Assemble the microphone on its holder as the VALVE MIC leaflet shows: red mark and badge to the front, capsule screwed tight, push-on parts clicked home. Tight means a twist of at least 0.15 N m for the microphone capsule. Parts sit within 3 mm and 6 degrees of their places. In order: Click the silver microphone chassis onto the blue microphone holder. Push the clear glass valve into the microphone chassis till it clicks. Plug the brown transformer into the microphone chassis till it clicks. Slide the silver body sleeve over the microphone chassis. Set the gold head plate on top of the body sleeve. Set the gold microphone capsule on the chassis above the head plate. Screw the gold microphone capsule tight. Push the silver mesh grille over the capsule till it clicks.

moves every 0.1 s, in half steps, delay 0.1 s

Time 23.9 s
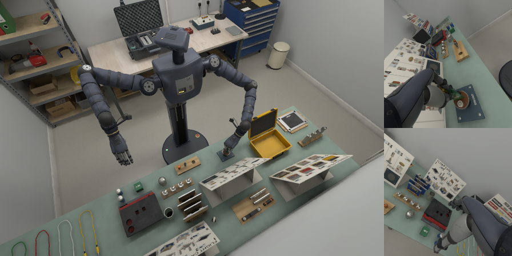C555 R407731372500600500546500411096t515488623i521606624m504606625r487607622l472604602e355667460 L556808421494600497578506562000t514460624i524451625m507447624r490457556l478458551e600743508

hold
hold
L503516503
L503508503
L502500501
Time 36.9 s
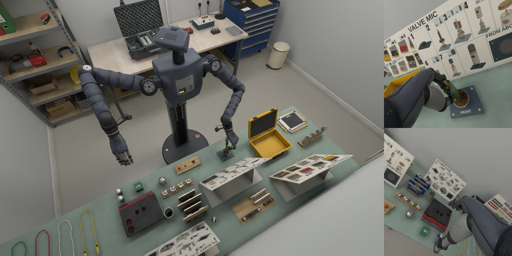C555 R407731372500600500546500411096t515488623i521606624m504606625r487607622l472604602e355668460 L560811423488598485436504577010t515466623i524440625m506441624r490457556l478459551e585763523

L499514502t503477491
L499504502
L499492502
L501484503t502478492i498512496m499510495
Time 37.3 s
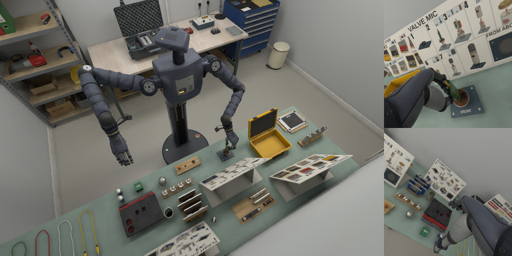C555 R407731372500600500546500411096t515488623i521606624m504606625r487607622l472604602e355668460 L560811423488598486436503577010t515466623i524441625m506441625r490457556l478459551e585763523

L510480506
L517482511497500503500t502480493i498511496m499509496
L520486510t502483494i497511496
L520490510497500503500t502484495m500508497
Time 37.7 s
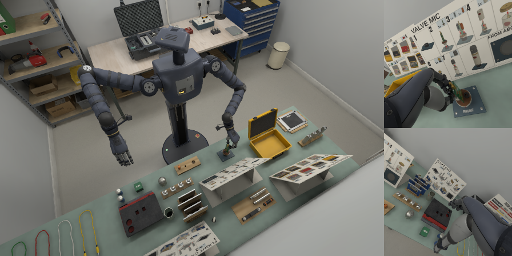C555 R407731372500600500546500411096t515488623i521606624m504606625r487607622l472604602e355668460 L563807425487598485436503577010t515465623i525440625m505441625r490457556l478459551e588760525

L512496507t502485495i498510497m500507497
Lt502486495
L500500500i498509497m500506497
Lt502487496i498508497
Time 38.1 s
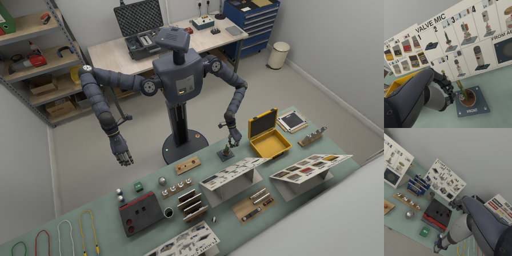C555 R407731372500600500546500411096t515488623i521606624m504606625r487607622l472604602e355668460 L565806426486598484436503577010t515466624i525440626m506442625r490457556l478459551e589759527

Lt502488496m500505497
Lt502486496i498509497
hold
Lt502484495i498510497m500507498
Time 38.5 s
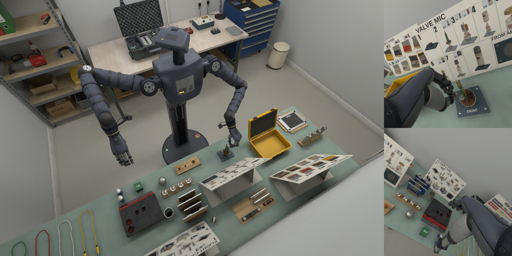C555 R407731372500600500546500411096t515488623i521606624m504606625r487607622l472604602e355668460 L565806426486598484436503577010t515466624i524440625m506441624r490457556l478459551e589759527

L500500500501500503500m500507497
L503500499504498512500
L504500500504496521500t501486495m500506497
L504502500506496528500t501487496i498509497m500505498
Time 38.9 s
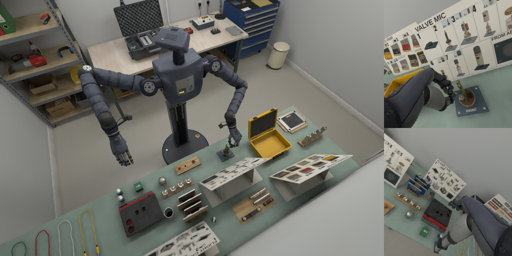C555 R407731372500600500546500411096t515488623i521606624m504606625r487607622l472604602e355668460 L565806426480597485435498576010t515466624i524440626m506442625r490457556l478459551e590758527

L506502500505494530500t501488496
L504500500504492532500i498508497e514484503
L504502502504492532500t501489496
L504500502506492528500t501489497m500504498
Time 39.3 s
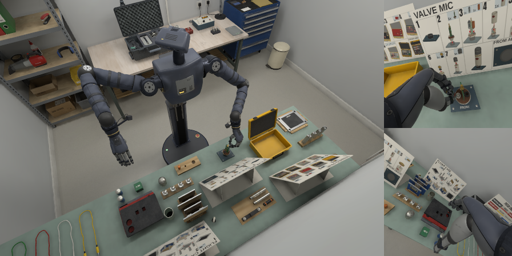C555 R407731372500600500546500411096t515488623i521606624m504606625r487607622l472604602e355668460 L565806426458590487434480573011t515466624i524440626m506442625r490457556l478459551e593755528

L503500499505492526500t501488496
L503500499502494516500t502486495i498509497m500505497
Lt502485495
Lt502484495m500506497
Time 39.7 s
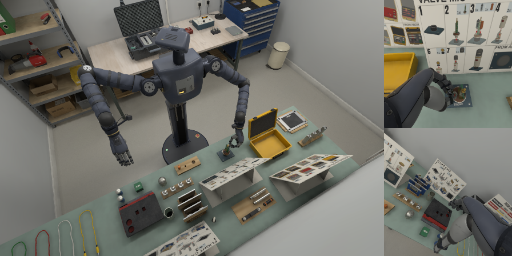C555 R407731372500600500546500411096t515488623i521606624m504606625r487607622l472604602e355668460 L565806426446583487435468569011t515466624i524440625m506442625r490457556l478459551e593754528

Lt502482494i498511496m500507497
L500500500
hold
hold
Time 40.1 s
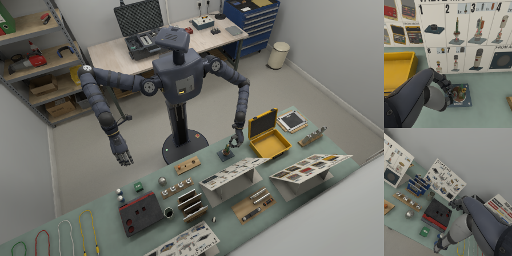C555 R407731372500600500546500411096t515488623i521606624m504606625r487607622l472604602e355668460 L565806426446583487435468569010t515466624i524440625m506441625r490457556l478459551e593754528

L490508494506500500500
L479516487513498501500
L477518486515498500500t502484494i498510496
L483516489511500500500
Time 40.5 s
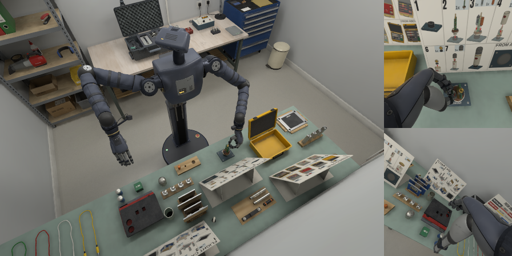C555 R407731372500600500546500411096t515488623i521606624m504606625r487607622l472604602e355668460 L562809424446584492434464566010t515466624i524440625m506441625r490457556l478459551e591757523

L487514495506500500500
L492510499t504483494i498511496
L496510500t505481494i498512496m500510496
L494510498t505480493
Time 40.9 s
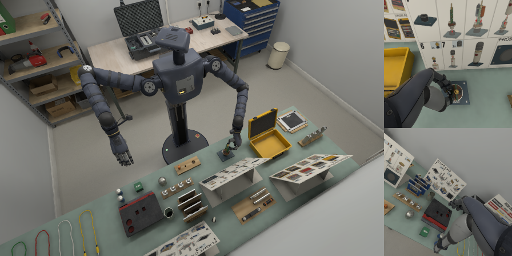C555 R407731372500600500546500411096t515488623i521606624m504606625r487607622l472604602e355668460 L561811424446584496434461564010t513466623i524440625m506440625r490457556l478459551e590758521

L494506498t505480493
Lt505481493
Lt505482494
Lt505483494i498511496m500509496
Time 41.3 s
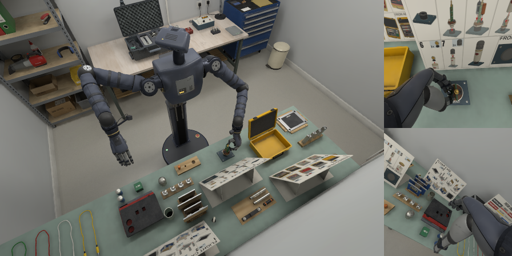C555 R407731372500600500546500411096t515488623i521606624m504606625r487607622l472604602e355668460 L561812424446584496434461564010t513466623i524440626m506440625r490457556l478459551e590759521

Lt505484495
L494506498t505485495
L492512499m500508497
L489516500
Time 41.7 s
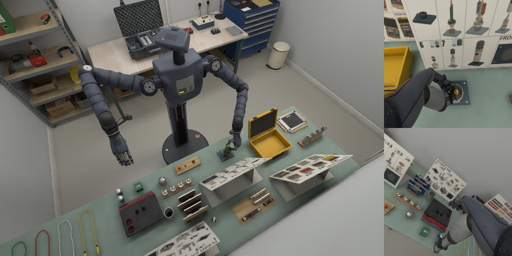C555 R407731372500600500546500411096t515488623i521606624m504606625r487607622l472604602e355668460 L561813423446584496434461564010t514466624i524440626m506441624r490457556l478459551e590759521

L489520500t505483494m500508497
L491520501t504481494i497512496m500509497
Lt502479493i498511496
Lt502478492m500509496
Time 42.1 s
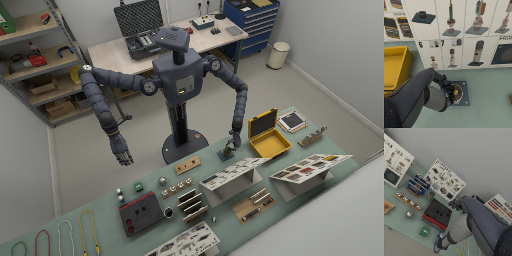C555 R407731372500600500546500411096t515488623i521606624m504606625r487607622l472604602e355668460 L561813423446584495434462565011t515467624i524441626m506442624r490457556l478459551e589759520

hold
L492516503t502479493
L493512501
L495506502
L497500503
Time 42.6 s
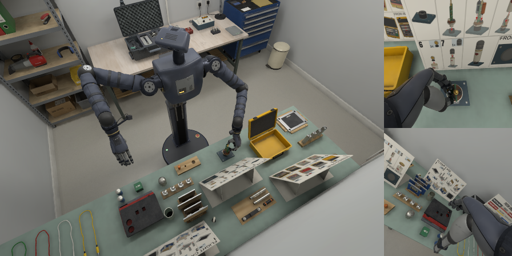C555 R407731372500600500546500411096t515488623i521606624m504606625r487607622l472604602e355668460 L561813423446584495434462565011t515467624i524441626m506442624r490457556l478459551e589759520

L497496501t502481493i497510496m499509496
L498496499
L498496499t503483494m499509496
hold
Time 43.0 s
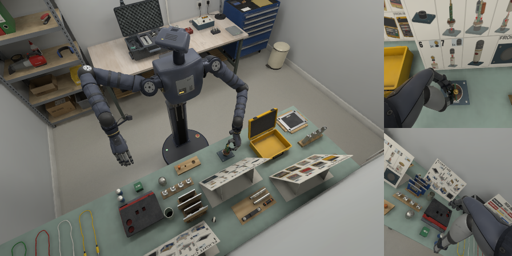C555 R407731372500600500546500411096t515488623i521606624m504606625r487607622l472604602e355668460 L561813423446584496434461564011t514466624i524441626m506441625r490457556l478459551e590759521

hold
L500488500
L500478500
L507476503
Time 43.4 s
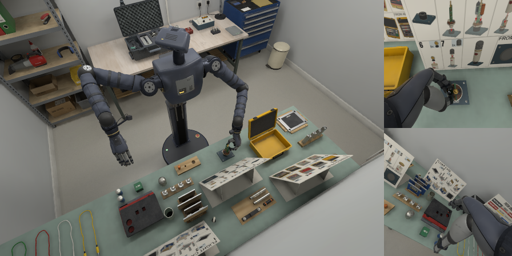C555 R407731372500600500546500411096t515488623i521606624m504606625r487607622l472604602e355668460 L561811423446584495434461565011t514466624i524440626m505441625r490457556l478459551e590758521

L514482508
L520486510
L521490511
L512494507
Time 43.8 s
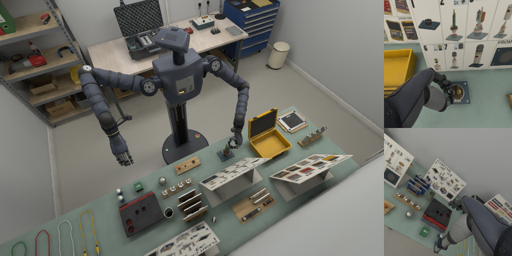C555 R407731372500600500546500411096t515488623i521606624m504606625r487607622l472604602e355668460 L564807425446584495434461564011t515466624i524440626m505441625r490457556l478459551e592756523

hold
L500500500
hold
hold
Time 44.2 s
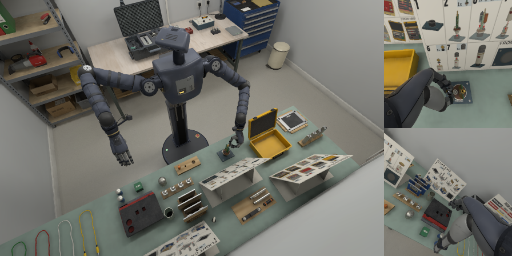C555 R407731372500600500546500411096t515488623i521606624m504606625r487607622l472604602e355668460 L565806426446584495434461564011t515466624i524440626m505441625r490457556l478459551e593755523

hold
L491510496495498502500
L482520492490496503500
L479522493488496502500
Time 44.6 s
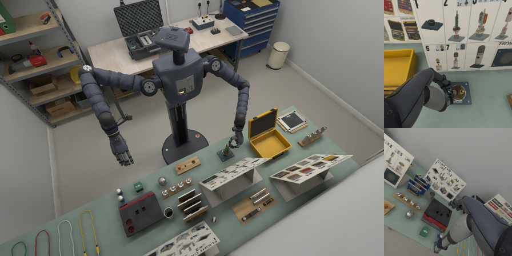C555 R407731372500600500546500411096t515488623i521606624m504606625r487607622l472604602e355668460 L563808424445583492434463565011t515466624i524440626m505441625r490457556l478459551e591757524

L483520495490496503500
L491516496
L496512498
L496510498
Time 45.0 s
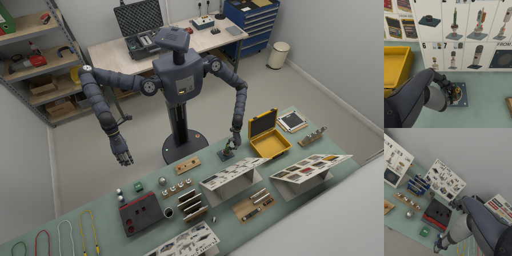C555 R407731372500600500546500411096t515488623i521606624m504606625r487607622l472604602e355668460 L561812424444582487433465565011t515466624i524440626m505441625r490457556l478459551e589759525

L496508498
hold
Lt503482494m500509496
hold
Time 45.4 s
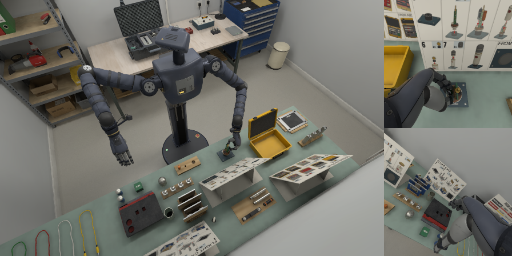C555 R407731372500600500546500411096t515488623i521606624m504606625r487607622l472604602e355668460 L561813424444582487433465565011t515466624i524440626m505441624r490457556l478459551e589760525

hold
L494510500
L492516499
L491520501
